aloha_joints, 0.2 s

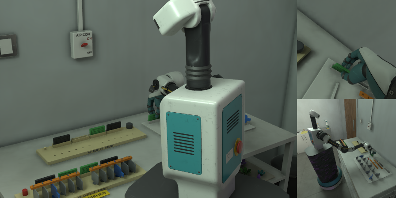R joints 35 51 59 43 -59 1, 514 -672 46, 3 -1 -100, 91 -41 3, 14, tips 15 32 124, 24 61 126, 7 60 125, -10 41 66, -22 39 59. Torso joints 278. Base. Camera -387 962 822, 47 -81 -35, -86 -51 2
[0.605, 0.891, 1.032, 0.743, -1.036, 0.010, 0.14, 0.015, 0.032, 0.124, 0.024, 0.061, 0.126, 0.007, 0.060, 0.125, -0.010, 0.041, 0.066, -0.022, 0.039, 0.059, 0.278, 0.000, 0.000, 0.000]

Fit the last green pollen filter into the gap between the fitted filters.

[0.605, 0.891, 1.032, 0.743, -1.036, 0.010, 0.07, 0.015, 0.034, 0.124, 0.024, 0.055, 0.126, 0.007, 0.056, 0.125, -0.010, 0.041, 0.066, -0.021, 0.039, 0.059, 0.278, 0.000, 0.000, 0.000]
